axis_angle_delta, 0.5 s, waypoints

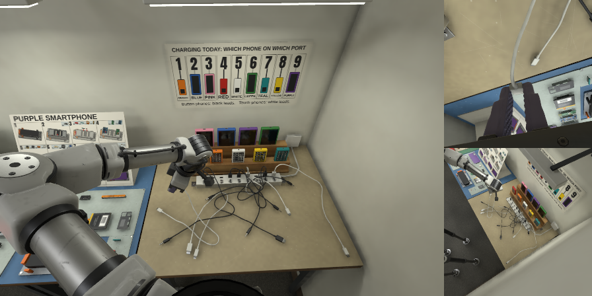R 693 144 118, 10 46 -88, -98 18 -2, 15. Base. Head -3 44. Camera 252 -4 722, 72 -3 -69, -5 -100 0

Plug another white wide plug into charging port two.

position: 1.8 -5.1 4.0; rotation: -0.60 -0.08 0.79 45.0; gripper: 0.0
base: 0.0 0.0 0.0
head: -0.2 0.0
